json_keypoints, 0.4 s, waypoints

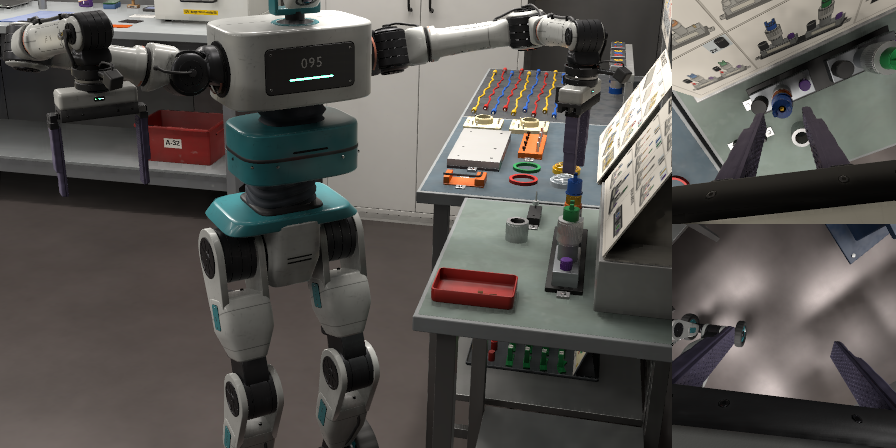R 342 -487 246, 0 0 -100, 0 -100 0, 128. L 478 430 178, 1 0 -100, 53 -85 1, 48. Base. Camera 1883 -815 771, -83 42 -37, 45 89 -1
{"right": {"points": [341.8, -486.8, 365.7, 341.8, -412.8, 245.8, 341.8, -560.8, 245.7]}, "left": {"points": [477.5, 430.7, 298.4, 496.4, 401.4, 178.6, 460.1, 459.3, 178.3]}, "base": [0.0, 0.0, 0.000]}

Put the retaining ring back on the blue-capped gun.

{"right": {"points": [341.6, -486.9, 365.8, 341.7, -412.9, 245.8, 341.6, -560.9, 245.8]}, "left": {"points": [443.3, 391.6, 301.0, 474.4, 363.3, 181.0, 411.7, 419.7, 181.1]}, "base": [0.2, 0.0, 0.000]}
